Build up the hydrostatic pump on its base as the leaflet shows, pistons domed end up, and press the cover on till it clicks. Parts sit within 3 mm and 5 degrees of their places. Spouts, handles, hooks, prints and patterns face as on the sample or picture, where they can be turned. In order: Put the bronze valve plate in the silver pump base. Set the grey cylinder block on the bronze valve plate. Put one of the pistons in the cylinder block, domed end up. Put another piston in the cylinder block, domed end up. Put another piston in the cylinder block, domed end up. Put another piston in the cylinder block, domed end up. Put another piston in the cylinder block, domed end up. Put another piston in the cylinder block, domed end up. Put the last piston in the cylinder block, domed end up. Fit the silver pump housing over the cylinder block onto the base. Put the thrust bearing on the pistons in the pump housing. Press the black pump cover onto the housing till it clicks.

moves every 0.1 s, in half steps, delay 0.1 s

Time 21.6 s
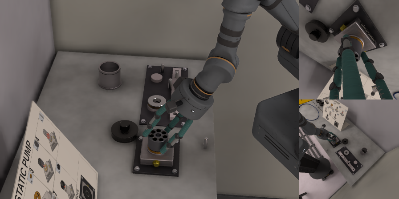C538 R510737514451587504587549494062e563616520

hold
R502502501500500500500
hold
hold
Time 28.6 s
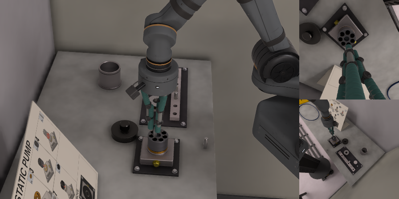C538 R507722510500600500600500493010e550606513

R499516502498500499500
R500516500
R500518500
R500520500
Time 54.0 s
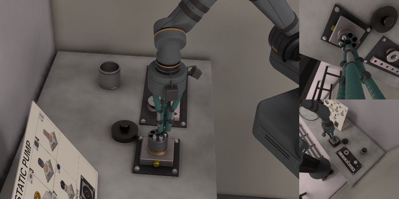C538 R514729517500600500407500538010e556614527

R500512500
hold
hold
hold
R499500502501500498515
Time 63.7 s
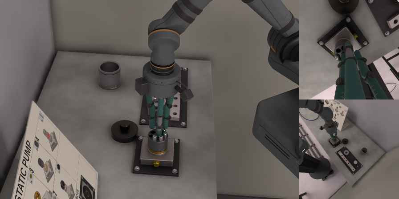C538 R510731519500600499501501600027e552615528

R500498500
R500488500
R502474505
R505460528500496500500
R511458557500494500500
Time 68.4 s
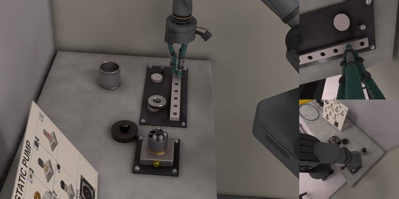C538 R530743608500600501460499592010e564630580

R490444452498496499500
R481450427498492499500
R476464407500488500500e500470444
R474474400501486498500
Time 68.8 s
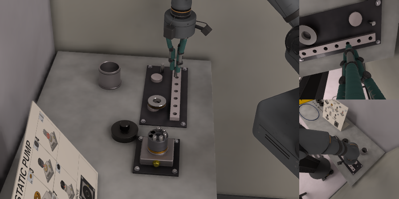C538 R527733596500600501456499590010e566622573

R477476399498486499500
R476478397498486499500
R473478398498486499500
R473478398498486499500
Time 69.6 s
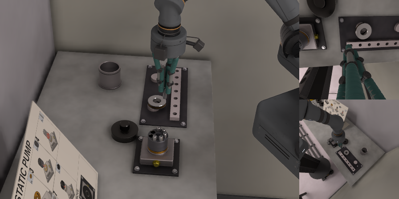C538 R515723552500600501438499579010e562613548

R475478399500486500500
R475478399498486499500
R474482400498486499500
R478498413500486500500
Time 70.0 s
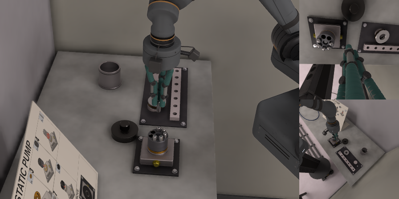C538 R509717528500600501430500571010e558611533

R482514430500486500500
R489522459497488501500
R496524483497488501500
R499516497
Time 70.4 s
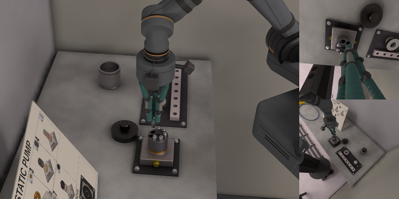C538 R506721517500600501424500565010e554613527

hold
hold
R501508503
R501516503501498498500
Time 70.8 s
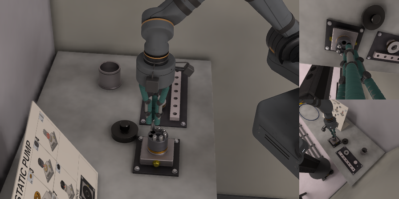C538 R506722517500600501422500563010e553614527

R501520503
R500520500500500500500
R500524500
R500528500
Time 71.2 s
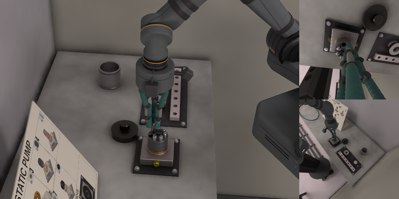C538 R506727518501600501422500563010e551615527

R500524500
R500518500
hold
R500502500
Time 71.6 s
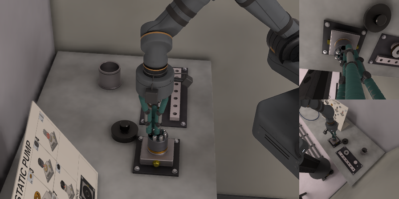C538 R506731518501600501422500563010e549618526

hold
hold
R500500500500500500516
hold
hold
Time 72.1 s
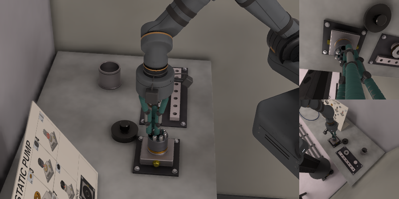C538 R506731518501600501422500563012e549618526

hold
hold
hold
R500494500
R499480502
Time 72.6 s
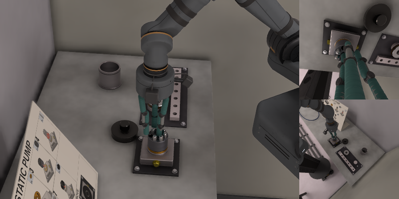C538 R506731518501600501422500563027e549618526

R502466516500502500500
R505456541500504500500
R507464572500510500500
R509486597500516500500
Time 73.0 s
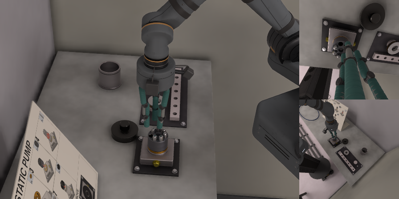C538 R507725522500600501423500564027e553615529

R511506609500518500500
R510514610500520500500
R510516610500520500500
R510516610500520500500
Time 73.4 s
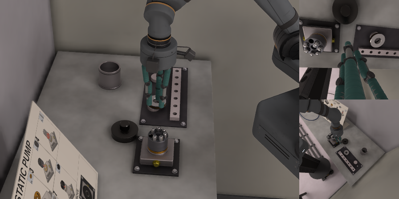C538 R509725547500600500433500575027e556615545

R510514610502520501500
R510514610502520501500
R510514610502520501500
R510514610502520501500
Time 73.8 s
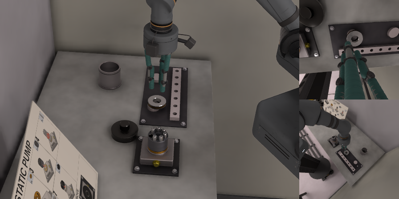C538 R512728568500600500444500583027e557618555

R510514610502520501500
R510514610500520500500
R510514610502520501500
R510516610502520501500
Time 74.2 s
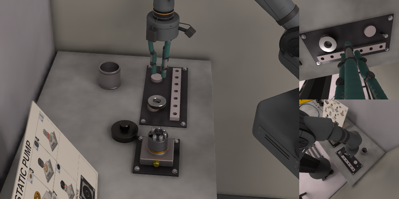C538 R514731591500600499457501590027e557624568

R508516605502518501500
R507518596502518501500
R506520574502520501500
R503522545502520501500
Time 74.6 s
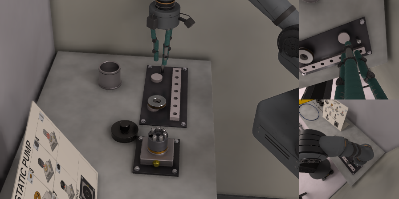C538 R517734614500600499470501595027e557633581

R500516520502516501500
hold
hold
R498500499
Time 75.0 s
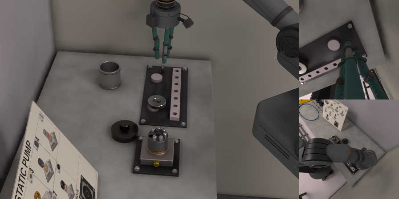C538 R517738620500600500481500598027e556638584

hold
hold
hold
R501508498
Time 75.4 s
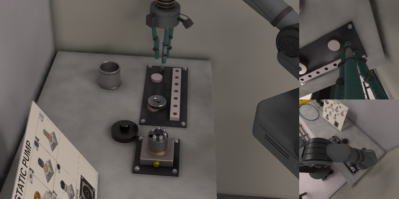C538 R517738620500600500481500598027e556638584

R503518497
R503526499
R500528500
R500524500
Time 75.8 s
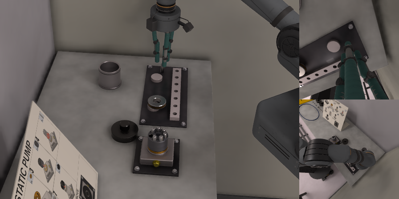C538 R518742620500600500481500598027e556639585

R500518500
hold
hold
hold
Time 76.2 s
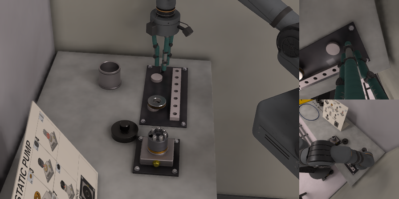C538 R517745620500600500481500598027e555641585

R500500500500500500480
hold
hold
hold
hold
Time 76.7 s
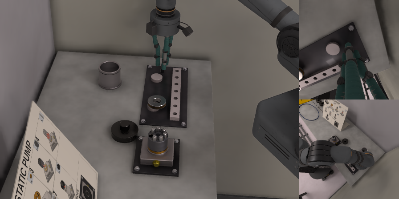C538 R517745620500600500481500598016e555641585

hold
hold
hold
hold
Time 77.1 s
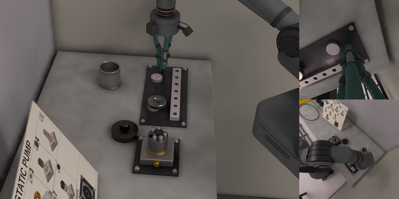C538 R517745620500600500481500598011e555641585

hold
R501488498
R499474491
R498458469500504500500
R495450444500506500500
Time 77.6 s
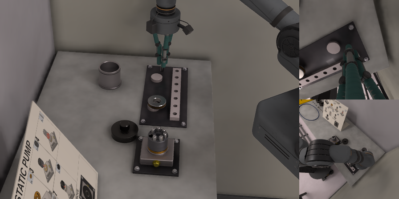C538 R517742619500600500481500598010e556639585

R491456418500510500500
R490470400498514499500e505454446
R490476394498514499500e504460443
R491478397498514499500
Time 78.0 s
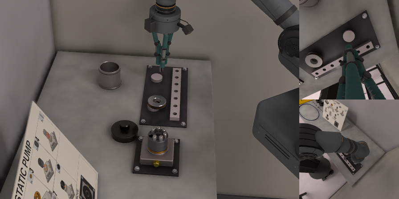C538 R515733603499600501488499599010e557628574

R489478396498514499500
R488478393498514499500
R489478391498514499500
R488478393498514499500
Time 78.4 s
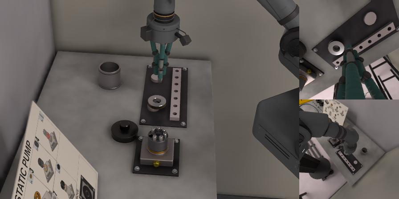C538 R513728578499600501500499600010e558618558

R488478395499514497500
R489478396499516497500
R489478396498516499500
R490478394498514499500
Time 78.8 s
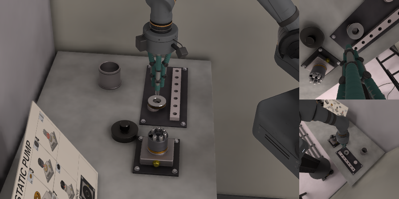C538 R510724558500600501510499600010e557614548

R490478394498514499500
R488478395500514500500
R488480395500514500500
R489484398500514500500
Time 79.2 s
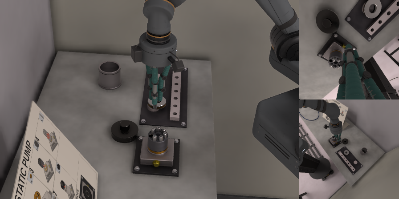C538 R507719535500600501521499598010e556611536

R491498412498514499500
R493514430497514501500
R494526458497514501500
R498526484500514500500
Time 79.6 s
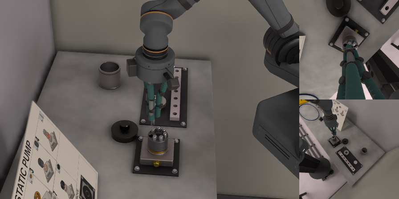C538 R505718516500600501531499595010e554611526

R500516496
hold
hold
hold
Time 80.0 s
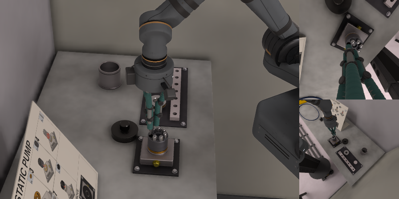C538 R505722513500600501537499593010e551613524

R501506503497500501500
R501514503
R499516502
R499516502
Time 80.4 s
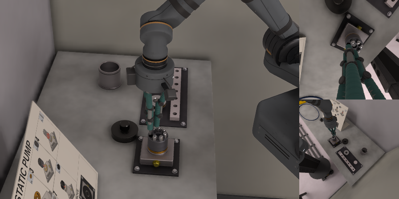C538 R505723514500600500537501593010e551613524

R500518500
R500520500
R500522500
R500524500
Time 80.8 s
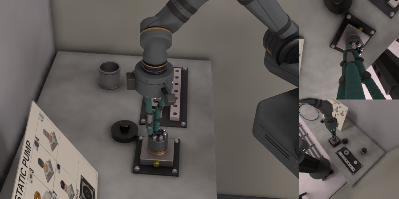C538 R505727514500600500537500593010e549615524

R500518500
R500512500
hold
hold
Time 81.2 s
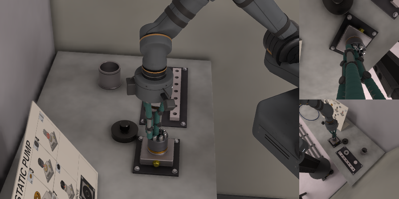C538 R505731514500600500537501593010e548617524

hold
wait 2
R500500500500500500515
hold
hold
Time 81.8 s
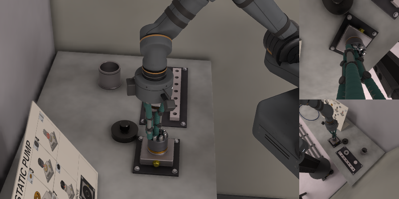C538 R505731514500600500537501593012e548617524

hold
hold
hold
R500492500
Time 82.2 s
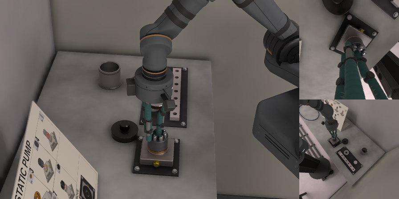C538 R505731514500600500537501593026e548617524

R499480502
R496466516499504502500
R488454538497508503500
R479460565495516507540
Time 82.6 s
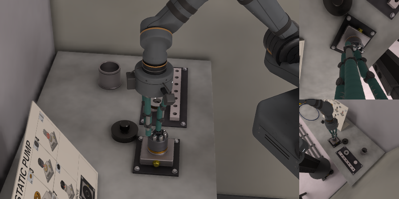C538 R504726516499600499539501592026e550615525

R472480583491526511540
R470498592490532513540
R469504595489534515540
R468504593491532516540
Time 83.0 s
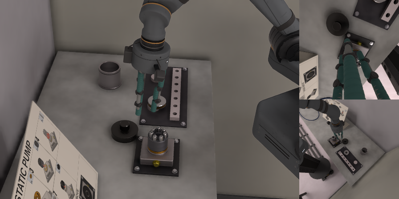C538 R499722534490599494555511583046e554613536

R467504595491534516540
R467504595490534518539
R467504595490532518500
R469504595489532515500
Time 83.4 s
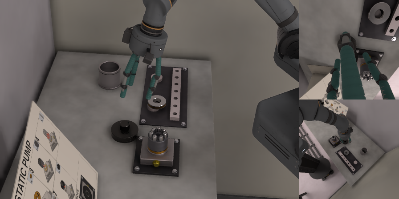C538 R492723554476597491572524565081e556616549

R469504595489534515500e513528557
R467504595491534516500
R469504595490534518500
R467502595490532518500
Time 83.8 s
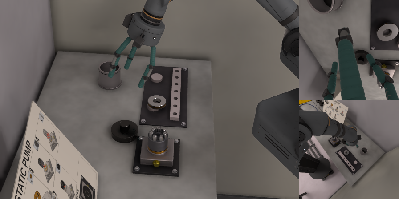C538 R485724575464593491582536543098e557622561

R467504595490532518500
R470506593491534516500
R472508588491534516500
R475510570490534518500
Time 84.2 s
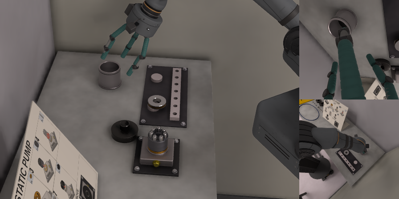C538 R479726595452587495585548519098e558628572

R481516544490534518500
R490514520493526512500
R496506505498512506500
hold
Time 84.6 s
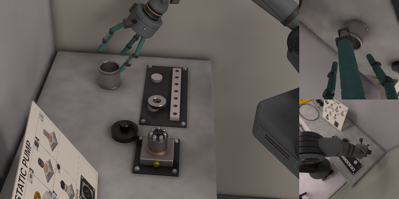C538 R476728604443582501582557498098e559634577

R499500497
hold
R498508499
R493518501
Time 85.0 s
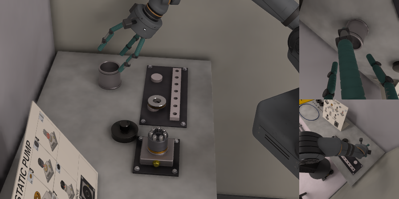C538 R476728604442582501582558498098e560634577

R486536503
R481552503
R480560500
R482554501
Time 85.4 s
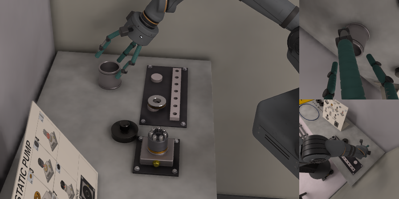C538 R473737605443582501582557498098e556640578

R485544500
R489530500
R494516500
hold
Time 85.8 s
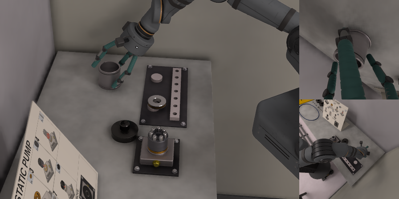C538 R470746605443582501582557498098e552648579

hold
hold
R500500500500500500468
hold
hold
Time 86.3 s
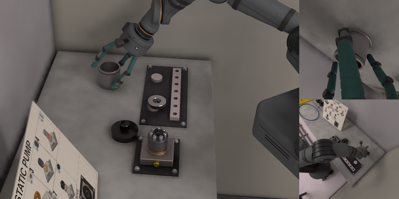C538 R470746605443582501582557498097e552649579

hold
hold
hold
hold
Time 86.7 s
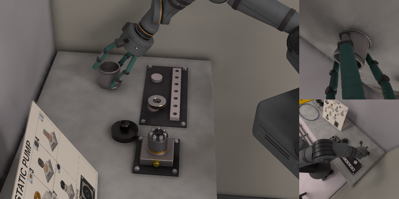C538 R470746605443582501582557498084e552649579

hold
hold
hold
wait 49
R501488498
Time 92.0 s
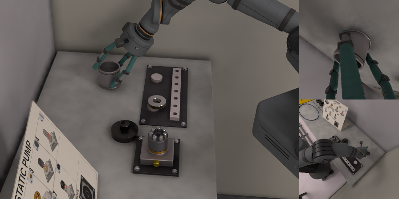C538 R470746605443582501582557498083e552649579

R505472493
R513454473
R523444449500498500500
R534450423500496500500
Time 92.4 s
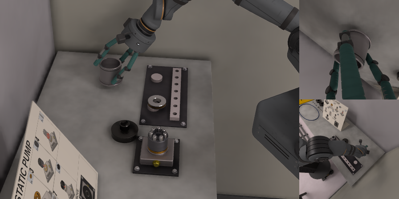C538 R472739601442582501582558499083e554644577

R541460407500494500500
R544468399
R544472399498494499500
R542474399
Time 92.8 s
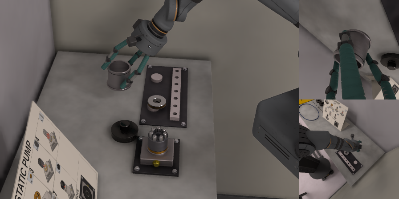C538 R481730579442581500581558502083e566630564

R544472401499494497500
R544472399499494497500
R544474399498494499500
R544474399498494499500
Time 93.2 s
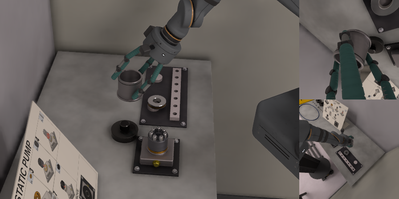C538 R489724560442582498582558504083e573624555

R544472399
R544472399498496499500
R542474399498494499500
R544474401499494497500
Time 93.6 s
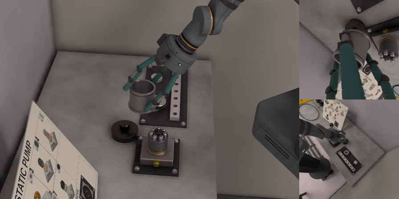C538 R499718538442581496581558507083e582617544

R543476403499494497500
R537492411
R531510426500496500500
R519520454500494500500
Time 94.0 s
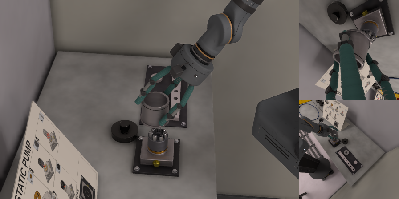C538 R507715518443582494581557509083e587610535

R508522480500494500500
R502516494498496499500
hold
hold
